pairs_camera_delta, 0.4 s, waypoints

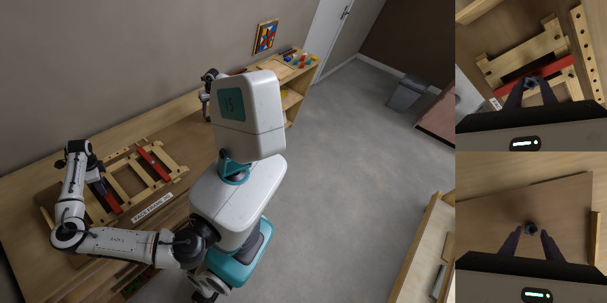R -108 -223 1375, -11 64 76, 90 -25 35, 53. L -532 157 977, -11 64 76, -45 -71 54, 38. Base. Camera 984, 11 -64 -76

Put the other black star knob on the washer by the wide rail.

R: position x=-4 y=+22 z=+24 rotation rx=+0.0 ry=+0.0 rz=-0.1 | L: position x=+0 y=+1 z=+2 rotation rx=+0.0 ry=+0.0 rz=+0.1 grip=-10 | base forward=+0 left=+0 turn_left=+0.0
